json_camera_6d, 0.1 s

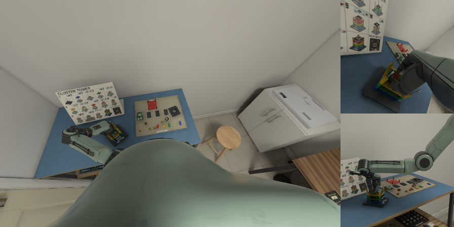R -468 132 874, 8 44 89, 66 -69 28, 17, tips 20 32 148, 20 81 150, 9 54 76, -13 51 68. Base. Camera 912, 0 -53 -85
{"arm": {"position": [-0.468, 0.132, 0.874], "rotation": [-0.744, -0.572, 0.346, 0.664, -0.692, 0.284], "gripper": 0.017, "thumb": [0.020, 0.032, 0.148], "index": [0.020, 0.081, 0.150], "middle": [0.009, 0.054, 0.076], "ring": [-0.013, 0.051, 0.068]}, "base": [0.000, 0.000, 0.000]}

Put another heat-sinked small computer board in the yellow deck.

{"arm": {"position": [-0.467, 0.132, 0.873], "rotation": [-0.743, -0.573, 0.347, 0.664, -0.695, 0.275], "gripper": 0.003, "thumb": [0.020, 0.035, 0.147], "index": [0.021, 0.077, 0.148], "middle": [0.009, 0.054, 0.076], "ring": [-0.013, 0.051, 0.067]}, "base": [0.000, 0.000, 0.000]}
